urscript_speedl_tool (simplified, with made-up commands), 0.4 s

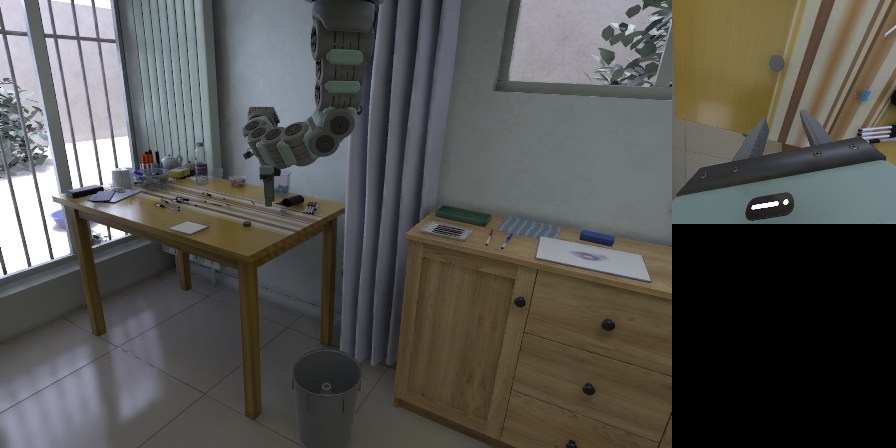R -235 475 1540, 3 100 1, 1 -1 100, 55. Base. Camera 1333, 1 34 94, 100 -4 0

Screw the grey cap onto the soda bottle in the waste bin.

speedl(in_tool([0.188, 0.014, 0.036, 0.00, 0.03, -1.02]), a=5)
rq_move(128)
set_base([0.000, 0.000, 0.000])
